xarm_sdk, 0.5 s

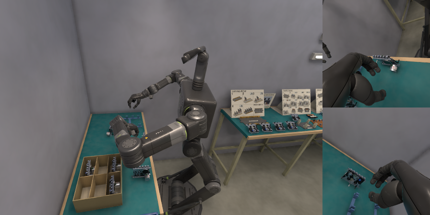R 425 -269 1018, 33 7 -94, 92 20 34, 15, tips 15 32 124, 24 62 126, 7 62 125, -10 40 66, -22 40 59. L 364 28 951, 4 -11 -99, 52 85 -7, 42, tips 15 -19 125, 24 -75 125, 6 -75 125, -10 -40 66, -21 -39 59. Base. Camera 179 864 1686, 1 -87 -50, -100 -5 8
right.set_servo_cartesian([424.7, -269.0, 1018.3, 160.2, -0.1, 102.5])
right.set_gripper_position(135)
right.move_thumb(14.9, 31.8, 124.5)
right.move_index(24.3, 62.3, 125.7)
right.move_middle(6.8, 61.9, 125.4)
right.move_ring(-9.8, 40.5, 65.8)
right.move_little(-21.6, 39.5, 59.3)
left.set_servo_cartesian([363.6, 27.9, 950.7, -175.9, 5.3, 149.1])
left.set_gripper_position(370)
left.move_thumb(14.9, -18.6, 124.6)
left.move_index(23.9, -75.5, 125.4)
left.move_middle(6.4, -75.3, 125.1)
left.move_ring(-9.5, -40.1, 65.5)
left.move_little(-21.3, -39.3, 59.2)
base.move(0.0, 0.0, 0.0)

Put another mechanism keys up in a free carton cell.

right.set_servo_cartesian([425.8, -269.3, 1017.8, 160.3, -0.1, 102.5])
right.move_thumb(14.8, 31.9, 124.5)
right.move_index(24.1, 63.0, 125.7)
right.move_middle(6.9, 62.1, 125.5)
right.move_ring(-9.8, 40.5, 65.9)
right.move_little(-21.4, 39.5, 59.4)
left.set_servo_cartesian([341.5, -31.7, 938.6, -170.4, 0.5, 127.9])
left.set_gripper_position(373)
left.move_thumb(15.0, -18.2, 123.8)
left.move_index(23.8, -75.5, 124.7)
left.move_middle(5.9, -75.4, 125.1)
left.move_ring(-9.6, -40.2, 65.2)
left.move_little(-20.7, -39.0, 59.5)
